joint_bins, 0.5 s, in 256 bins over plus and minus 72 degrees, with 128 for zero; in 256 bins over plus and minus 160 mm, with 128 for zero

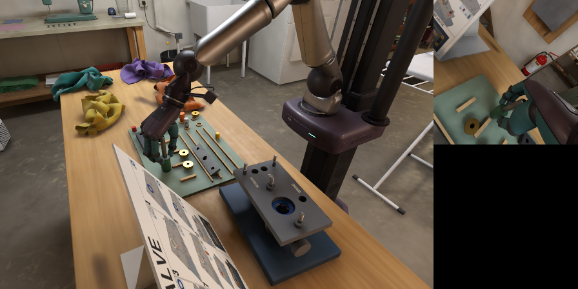R joints 2 33 2 86 24 28 -39, 661 51 57, 0 0 -100, 94 34 0, 19, tips 15 29 124, 24 64 125, 7 63 125, -10 40 61, -21 40 55. Torso joints 543. Base. Camera 793 585 492, -38 -71 -59, -89 46 1

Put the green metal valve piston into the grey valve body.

126 125 126 127 126 132 132 12 128 128 128 128 128 128 128 128 128 127 129 125 127 130 125 128 128 128 128
